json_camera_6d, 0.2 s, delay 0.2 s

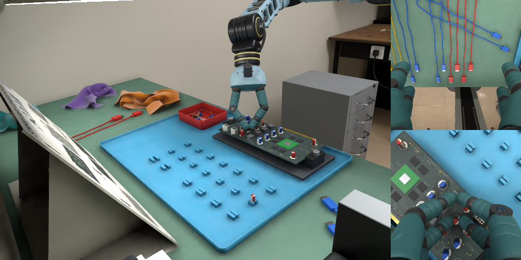R 127 -16 730, 4 100 1, -99 3 15, 0, tips 19 -5 131, 19 8 131, -19 10 132, -19 -10 132. L 312 -39 276, 10 90 43, -58 -30 75, 112, tips 19 66 131, 19 -66 131, -19 -66 131, -19 66 131. Base. Camera 381, -9 -90 -43
{"right": {"position": [0.127, -0.016, 0.730], "rotation": [-0.153, 0.020, -0.988, -0.988, 0.034, 0.154], "gripper": 0.000, "thumb": [0.019, -0.005, 0.131], "index": [0.019, 0.008, 0.131], "middle": [-0.019, 0.010, 0.132], "ring": [-0.019, -0.010, 0.132]}, "left": {"position": [0.312, -0.039, 0.276], "rotation": [-0.806, 0.325, -0.494, -0.584, -0.301, 0.754], "gripper": 0.112, "thumb": [0.019, 0.066, 0.131], "index": [0.019, -0.066, 0.131], "middle": [-0.019, -0.066, 0.131], "ring": [-0.019, 0.066, 0.131]}, "base": [0.000, 0.000, 0.000]}

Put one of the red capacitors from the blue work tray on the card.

{"right": {"position": [0.128, -0.012, 0.732], "rotation": [-0.153, 0.020, -0.988, -0.988, 0.034, 0.154], "gripper": 0.000, "thumb": [0.019, -0.004, 0.130], "index": [0.019, 0.007, 0.131], "middle": [-0.019, 0.006, 0.130], "ring": [-0.019, -0.007, 0.131]}, "left": {"position": [0.312, -0.039, 0.276], "rotation": [-0.806, 0.325, -0.494, -0.584, -0.302, 0.754], "gripper": 0.112, "thumb": [0.019, 0.066, 0.131], "index": [0.019, -0.066, 0.131], "middle": [-0.019, -0.066, 0.131], "ring": [-0.019, 0.066, 0.131]}, "base": [0.000, 0.000, 0.000]}
